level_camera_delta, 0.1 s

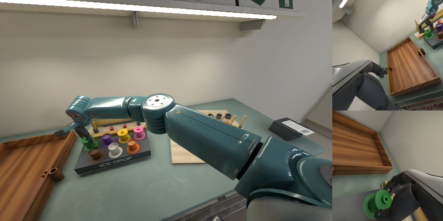R -377 401 372, 4 100 -1, -81 4 58, 44, tips 15 16 124, 24 75 125, 7 75 125. L -485 187 -104, 0 100 0, 62 0 -79, 96, tips 15 12 123, 21 -106 124, 4 -106 125. Base. Head -38 33. Camera 503, 0 54 84, 100 0 0

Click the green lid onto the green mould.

R500503500500500500485t501514498i499493500m500494499 L500500500
